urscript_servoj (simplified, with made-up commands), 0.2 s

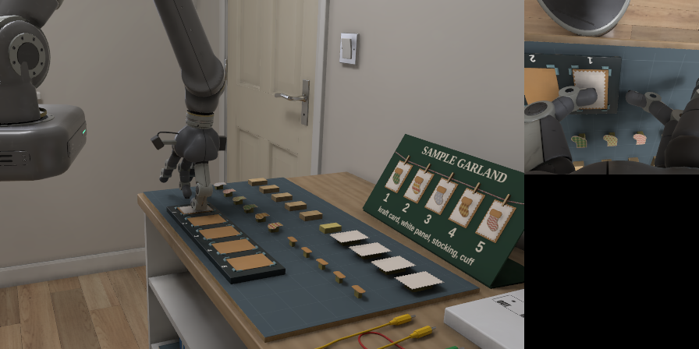R joints -54 35 -22 129 35 32 -120, 367 237 32, -11 6 -99, -27 96 8, 41, tips 0 -33 158, 30 124 157, 0 31 160, -30 125 157. Torso joints 819. Base. Camera 334 -977 427, 15 95 -26, 99 -15 2
servoj([-0.9403, 0.6144, -0.3919, 2.2525, 0.6124, 0.5671, -2.0890])
rq_move(187)
set_thumb([0.000, -0.033, 0.158])
set_index([0.030, 0.124, 0.157])
set_middle([0.000, 0.031, 0.160])
set_ring([-0.030, 0.125, 0.157])
set_torso([0.819])
set_base([0.000, 0.000, 0.0000])

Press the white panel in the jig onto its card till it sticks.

servoj([-0.9273, 0.5967, -0.4283, 2.2241, 0.5278, 0.6390, -2.0818])
rq_move(184)
set_thumb([0.000, -0.034, 0.159])
set_base([0.000, 0.000, -0.0005])
